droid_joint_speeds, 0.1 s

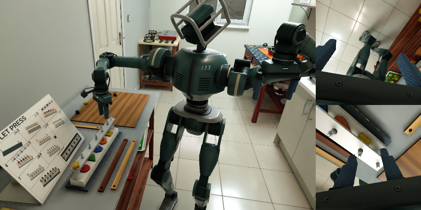R joints 66 83 -65 119 -91 92 57, 361 -377 160, 1 1 -100, -38 -93 -1, 43. L joints 157 66 -120 104 -57 115 -111, 336 351 424, 0 0 -100, 50 -86 0, 110. Torso joints 393. Base. Camera 1129 290 740, -80 -38 -47, -44 90 3

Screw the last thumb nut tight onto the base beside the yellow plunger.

[-0.18, 0.78, -0.08, 0.02, 0.19, -0.41, -1.45, 0.61, 0.00, 0.00, 0.00, 0.00, 0.00, 0.00, 0.00, 0.00, 0.000, 0.000, 0.000, 0.00]
